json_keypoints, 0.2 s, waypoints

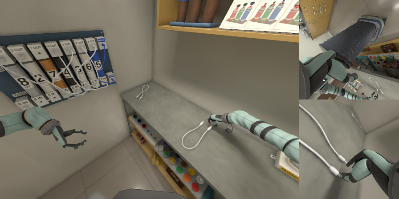R 562 -409 914, 12 -16 -98, 78 62 0, 14, tips 13 21 104, 13 57 105, 5 37 63. L 319 334 1067, 43 -80 -41, 86 24 45, 25, tips 13 -20 104, 18 -59 105, 3 -58 105. Base. Head 4 38. Camera 92 7 1503, 77 5 -64, 7 -100 0
{"right": {"points": [547.2, -390.3, 1032.1, 548.9, -419.5, 914.4, 575.5, -398.5, 914.5], "thumb": [12.7, 20.7, 104.3], "index": [13.1, 57.3, 105.1], "middle": [5.1, 36.9, 62.7]}, "left": {"points": [266.7, 430.7, 1115.3, 338.4, 339.7, 1076.8, 299.3, 328.8, 1056.5], "thumb": [12.8, -20.4, 104.3], "index": [17.7, -58.6, 105.3], "middle": [3.4, -58.2, 105.2]}, "base": [0.0, 0.0, 0.000], "head": [0.069, 0.662]}

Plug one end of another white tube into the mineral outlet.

{"right": {"points": [547.1, -388.8, 1001.3, 549.0, -418.3, 883.8, 575.6, -397.6, 883.9], "thumb": [12.6, 21.4, 104.3], "index": [13.2, 58.0, 105.2], "middle": [5.1, 36.9, 61.9]}, "left": {"points": [267.1, 431.4, 1114.7, 338.9, 340.3, 1076.5, 299.9, 329.5, 1056.0], "thumb": [12.4, -19.8, 104.2], "index": [17.4, -59.1, 105.4], "middle": [3.4, -59.1, 105.2]}, "base": [-0.4, -0.3, -0.001], "head": [0.072, 0.669]}
